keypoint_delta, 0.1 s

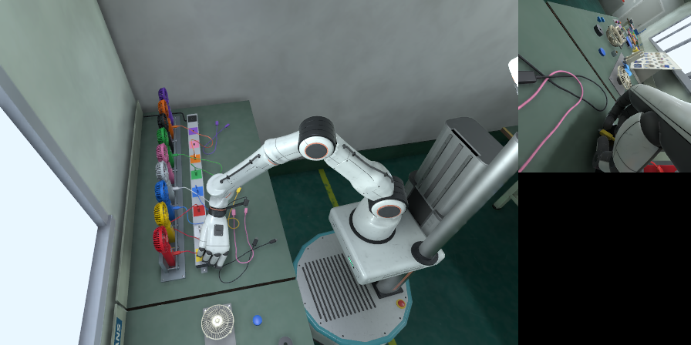R -189 1132 513, -35 93 -11, 19 -5 -98, 5, tips 24 47 155, 25 86 157, 9 61 102, -14 57 91, -30 55 83. Base. Camera 1137, -1 77 64, 100 1 0

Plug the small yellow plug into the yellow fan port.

R498500500500499495499499504t500501500i500500500m500501503r500500503l501500501 B500500500
